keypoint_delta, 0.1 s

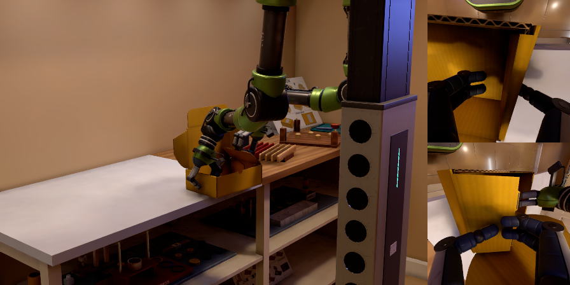R 86 456 1924, -57 70 -43, -43 -70 -56, 3, tips 0 -9 124, 12 11 127, -12 11 127. L -39 541 1801, -2 99 15, -71 9 -69, 36, tips 0 26 130, 12 -27 132, -12 -27 132. Base. Camera 563, 0 21 98, 100 1 0

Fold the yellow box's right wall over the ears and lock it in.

R500501499505508508495492495t500493505i500505505m500504503 L494491493509501511502497505t500502500i500501499m500500499 B500500500
